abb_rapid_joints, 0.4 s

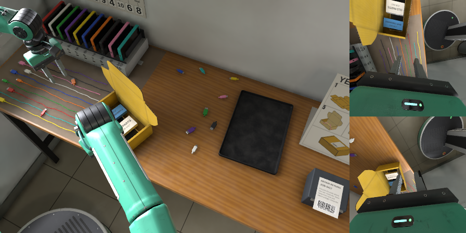R joints 100 40 -91 118 -78 82 -11, 482 -95 251, -1 17 -98, -100 1 1, 35. L joints 118 54 -115 112 111 -76 -38, 526 247 253, -2 -17 -99, -100 1 2, 35. Torso joints 650. Base. Camera 398 -524 1044, 33 39 -86, 72 -69 -4
T_ROB_R: MoveAbsJ [99.8,39.6,-90.6,117.7,-78.1,81.8,-11.3], vmax, fine, tool0;
T_ROB_R: g_MoveTo 35.2;
T_ROB_L: MoveAbsJ [118.5,54.4,-115.2,112.2,111.3,-75.7,-38.3], vmax, fine, tool0;
T_ROB_L: g_MoveTo 35.5;
Set_torso [650.4];
Set_base [0.0,0.0,0.0];

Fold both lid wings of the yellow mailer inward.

T_ROB_R: MoveAbsJ [97.6,34.2,-90.9,100.8,-78.7,83.2,-22.8], vmax, fine, tool0;
T_ROB_L: MoveAbsJ [114.2,46.7,-114.6,97.6,113.2,-75.5,-45.6], vmax, fine, tool0;
Set_base [-0.1,0.0,0.0];
